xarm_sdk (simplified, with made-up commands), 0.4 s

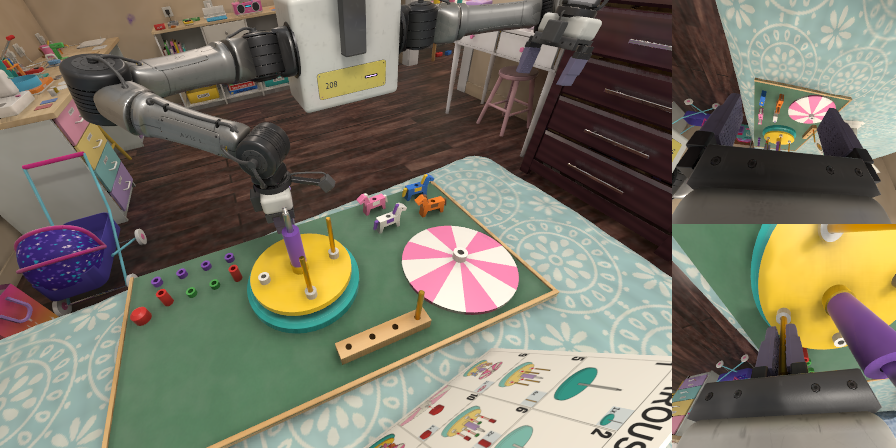R 443 -317 122, 0 0 -100, 99 -16 0, 9. L 419 320 290, 1 -24 -97, 100 4 0, 94. Base. Camera 926 -345 542, -70 20 -68, 36 93 -9
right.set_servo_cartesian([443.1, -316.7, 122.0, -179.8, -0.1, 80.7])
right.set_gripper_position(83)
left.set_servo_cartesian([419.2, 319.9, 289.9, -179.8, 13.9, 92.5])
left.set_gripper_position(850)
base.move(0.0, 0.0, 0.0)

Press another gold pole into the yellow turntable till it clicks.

right.set_servo_cartesian([443.1, -316.7, 125.1, -179.7, 0.0, 80.6])
right.set_gripper_position(0)
left.set_servo_cartesian([419.1, 321.0, 290.5, -179.8, 13.9, 92.6])
base.move(0.1, 0.0, 0.0)
